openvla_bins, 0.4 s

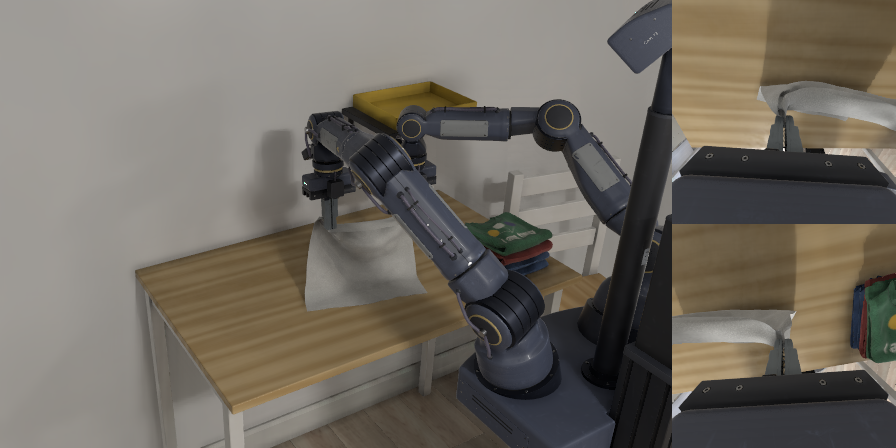R 175 -26 1790, 1 90 44, 91 -19 37, 2. L -13 -1 1710, 3 92 38, 89 -20 40, 2. Base. Camera 985, 2 -88 -47

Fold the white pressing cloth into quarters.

118 136 155 140 127 139 0 119 142 159 149 121 138 0 128 128 128
